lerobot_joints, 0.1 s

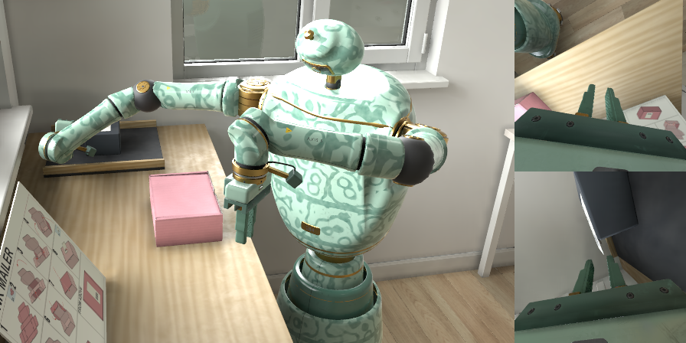R joints 103 67 -127 51 98 -134 89, 322 -783 99, -72 -66 -20, 22 5 -97, 25. L joints 121 20 -93 79 142 -116 20, 567 88 211, 7 -1 -100, 97 21 7, 20. Torso joints 241. Base. Camera 1351 681 839, -72 -53 -45, -60 80 4
{"right_j1.pos": 102.8, "right_j2.pos": 66.9, "right_j3.pos": -127.3, "right_j4.pos": 50.6, "right_j5.pos": 97.6, "right_j6.pos": -134.2, "right_j7.pos": 89.1, "right_grip.pos": 23, "left_j1.pos": 121.3, "left_j2.pos": 20.1, "left_j3.pos": -93.1, "left_j4.pos": 79.2, "left_j5.pos": 142.0, "left_j6.pos": -115.5, "left_j7.pos": 20.0, "left_grip.pos": 18, "t1.pos": 240.8, "forward.pos": 0.0, "left.pos": 0.0, "turn_left.pos": 0.0}

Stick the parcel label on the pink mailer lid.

{"right_j1.pos": 102.6, "right_j2.pos": 66.9, "right_j3.pos": -127.1, "right_j4.pos": 50.5, "right_j5.pos": 97.1, "right_j6.pos": -133.4, "right_j7.pos": 88.5, "right_grip.pos": 23, "left_j1.pos": 121.3, "left_j2.pos": 20.1, "left_j3.pos": -93.1, "left_j4.pos": 79.2, "left_j5.pos": 142.0, "left_j6.pos": -115.6, "left_j7.pos": 20.0, "left_grip.pos": 18, "t1.pos": 240.9, "forward.pos": 0.1, "left.pos": 0.0, "turn_left.pos": 0.0}
